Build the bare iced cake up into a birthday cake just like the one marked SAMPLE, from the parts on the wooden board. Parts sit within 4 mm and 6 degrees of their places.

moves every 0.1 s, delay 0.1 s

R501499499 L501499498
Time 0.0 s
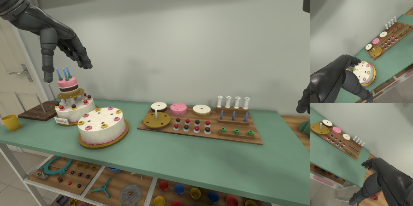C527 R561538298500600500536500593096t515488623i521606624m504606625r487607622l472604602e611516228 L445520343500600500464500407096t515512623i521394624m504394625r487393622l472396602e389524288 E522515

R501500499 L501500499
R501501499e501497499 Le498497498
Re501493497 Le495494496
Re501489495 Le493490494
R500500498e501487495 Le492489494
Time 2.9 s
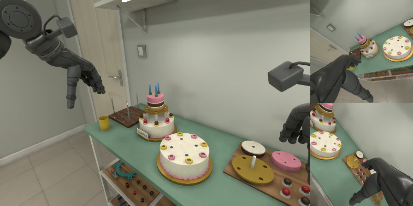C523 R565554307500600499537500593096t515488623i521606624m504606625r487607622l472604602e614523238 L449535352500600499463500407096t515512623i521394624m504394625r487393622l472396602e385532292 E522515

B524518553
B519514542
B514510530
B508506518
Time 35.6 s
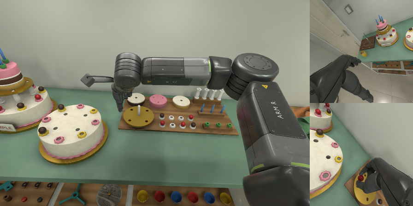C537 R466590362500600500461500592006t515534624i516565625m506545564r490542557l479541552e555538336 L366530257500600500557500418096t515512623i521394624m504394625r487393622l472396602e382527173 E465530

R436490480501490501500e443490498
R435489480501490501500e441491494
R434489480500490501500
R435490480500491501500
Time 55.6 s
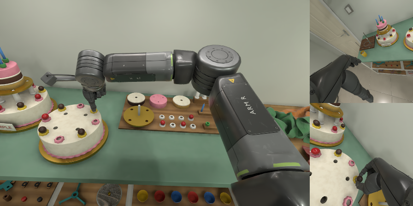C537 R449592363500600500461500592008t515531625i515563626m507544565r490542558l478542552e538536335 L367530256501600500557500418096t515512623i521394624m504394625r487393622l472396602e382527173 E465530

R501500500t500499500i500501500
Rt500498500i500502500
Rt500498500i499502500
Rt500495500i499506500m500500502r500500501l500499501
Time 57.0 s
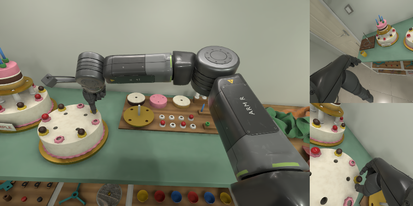C537 R449593363500600500461500592018t515524625i515570626m506544572r490541566l478539559e538536335 L367530256501600500557500418096t515512623i521394624m504394625r487393622l472396602e382527173 E465530

R501480499
R514476501500501500500m500499501
R538484503500503500500m500499501
R559499504500505500500
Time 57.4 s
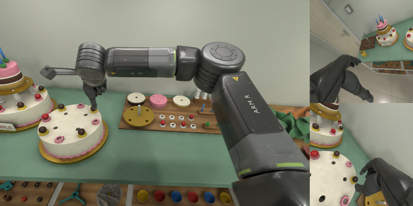C537 R454586363500600500462500593017t515524625i515570626m506544574r490540566l478539559e544534335 L367530256501600500557500418096t515512623i521394624m504394625r487393622l472396602e382527173 E465530

R570508505500507500500
R572513505499508500500
R572514505499508500500e561512490
R572515505500507499500e561513485
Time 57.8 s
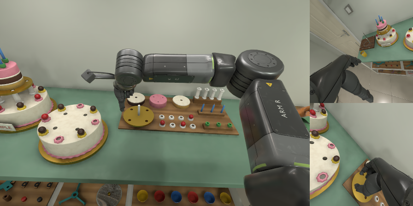C537 R482591365499600500472500596017t515524625i515570626m506543574r490540566l478539559e568538333 L367530256501600500557500418096t515512623i521394624m504394625r487393622l472396602e382527173 E465530

R571515505500507499500e559516481
R569517505499506499500e556520477
R565518505499505500500e552521474
R551520503500504500500
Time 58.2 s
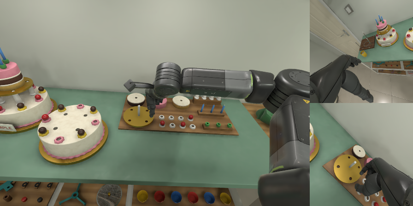C537 R509598368500600500480500598017t515524625i515570626m506543574r490540566l478539559e591545325 L366530257501600500557500418096t515512623i521394624m504394625r487393622l472396602e381527173 E465530

R530522501
R512518500
R503510500
hold
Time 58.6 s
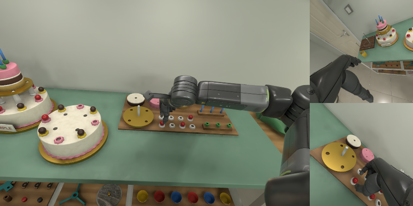C536 R517605368500600500482500598017t515524625i515570626m506543574r490540566l478539559e598549321 L366530257500600500557500418096t515512623i521394624m504394625r487393622l472396602e381527173 E465530

hold
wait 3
R499499499
hold
hold
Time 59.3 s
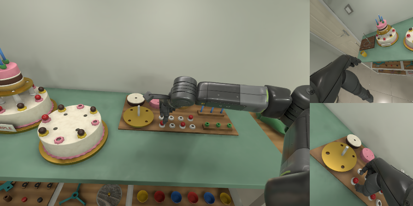C536 R516605368500600500482500598017t515524625i515570626m506543574r490540566l478539559e597549321 L366530257500600500557500418096t515512623i521394624m504394625r487393622l472396602e381527173 E465530

hold
R501506500
R502513500t500502500i500498500
R502516499
R501513499t500504500i500495500
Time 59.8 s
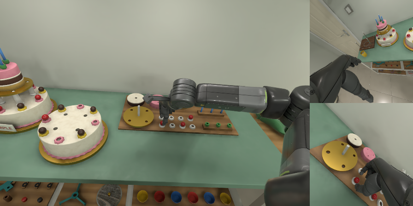C536 R517608368500600500482500598016t515525625i515569626m506543574r490540566l478539559e597550321 L366530257500600500557500418096t515512623i521394624m504394625r487393622l472396602e381527173 E465530

R500508499t500506500i500492500
R500503500500500500500t500506500i500492500
Rt500505499i501492499
Ri501494498
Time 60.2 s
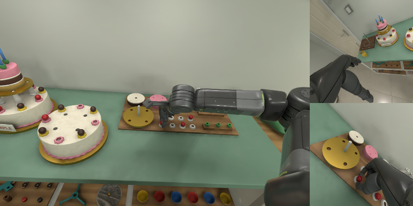C536 R517612368500600500482500598008t515530625i515563627m506543574r490540566l478539559e597551322 L366530257500600500557500418096t515512623i521394624m504394625r487393622l472396602e381527173 E465530

Rt501507498i502490497m500500497r500500498l501500499
Rt501508498r500500497l501500497
Rm500500497
Rm500500497r500500497l501500497
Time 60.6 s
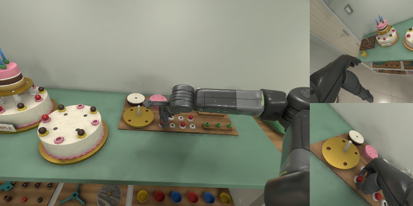C536 R517612368500600500482500598007t515530625i516561626m506543572r490540563l479539557e597551322 L366530257500600500557500418096t515512623i521394624m504394625r487393622l472396602e381527173 E465530

Rm500500497r500500497
R500492499m500500497l500500498
R500480499500499500500m500500497r500501497l500501498
R488472493500497500500
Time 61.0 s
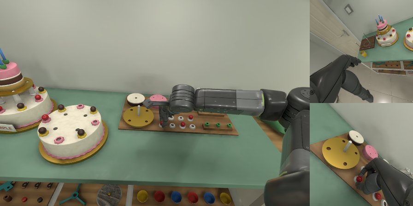C536 R517610368500600500482500598007t515530625i516561626m506544568r490540560l479539554e597550321 L366530257500600500557500418096t515512623i521394624m504394625r487393622l472396602e381527173 E465530

R469472484500495500500m500500497l500501498
R451475475500492500500e466480521
R442478471500490500500m500501498r500501499l500501499e457477522
R439480469500489500500e452478521
